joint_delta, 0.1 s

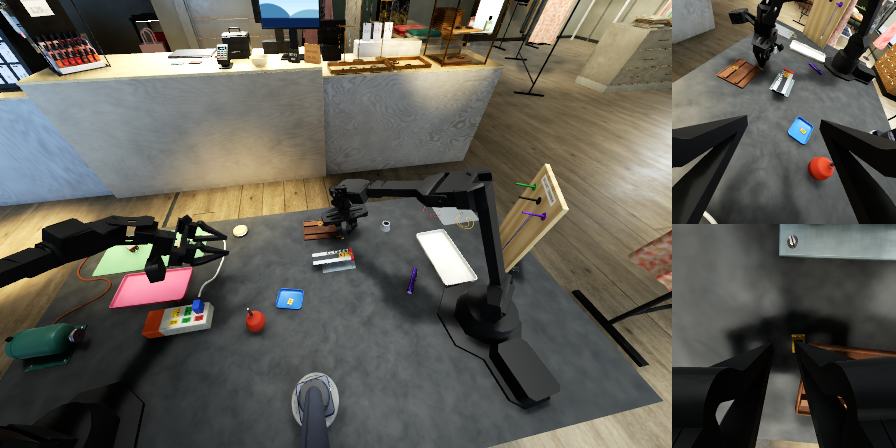R joints 36 30 86 -4 64 37, 449 -207 18, 3 -5 -100, 0 100 -5, 19. L joints 28 -2 116 66 54 99, 344 148 197, 0 -84 -54, -96 -16 24, 66. Camera -83 -22 668, 65 -19 -73, -27 -96 0

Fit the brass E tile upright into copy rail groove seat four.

R503501506499499505501
